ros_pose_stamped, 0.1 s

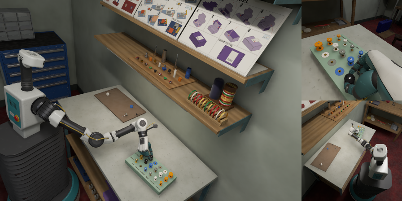R 376 -754 62, 19 -49 -85, -93 -36 0, 12, tips 15 27 124, 15 65 126, 6 45 64, -10 42 57, -22 41 51. Base. Camera -513 -1212 1189, 71 42 -57, 58 -81 13
pose: {position: {x: 0.3759, y: -0.7544, z: 0.0624}, orientation: {x: 0.793, y: -0.544, z: 0.225, w: 0.157}}
gripper: {position: 0.0124}
thumb: {thumb_x: 0.0145, thumb_y: 0.0274, thumb_z: 0.1242}
index: {index_x: 0.0149, index_y: 0.0649, index_z: 0.1256}
middle: {middle_x: 0.0061, middle_y: 0.0447, middle_z: 0.0636}
ring: {ring_x: -0.0100, ring_y: 0.0424, ring_z: 0.0565}
little: {little_x: -0.0218, little_y: 0.0412, little_z: 0.0513}
base: {forward: 0.0000, left: 0.0000, turn_left: 0.000}

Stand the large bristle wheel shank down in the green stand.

pose: {position: {x: 0.3765, y: -0.7539, z: 0.0582}, orientation: {x: 0.793, y: -0.545, z: 0.224, w: 0.157}}
gripper: {position: 0.0000}
thumb: {thumb_x: 0.0161, thumb_y: 0.0360, thumb_z: 0.1225}
index: {index_x: 0.0161, index_y: 0.0561, index_z: 0.1235}
middle: {middle_x: 0.0060, middle_y: 0.0448, middle_z: 0.0636}
ring: {ring_x: -0.0101, ring_y: 0.0426, ring_z: 0.0565}
little: {little_x: -0.0214, little_y: 0.0412, little_z: 0.0512}
